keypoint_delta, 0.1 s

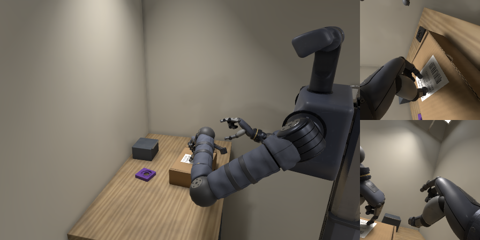R 220 567 1234, -95 28 10, -25 -94 22, 51, tips 15 2 124, 15 91 126, 6 44 74, -10 40 66, -22 39 59. L 56 673 1148, -48 87 15, -29 0 -96, 13, tips 15 -27 125, 15 -66 125, 6 -43 75, -10 -40 67, -21 -39 59. Base. Camera 1618, 0 39 92, 100 0 0

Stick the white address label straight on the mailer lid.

R499500500500496501502504499t500500500i500500500m500499499r500500499l500500500 L513489496499500500499500500t501501500i500500501m500500500r500500499l500500499 B500500500
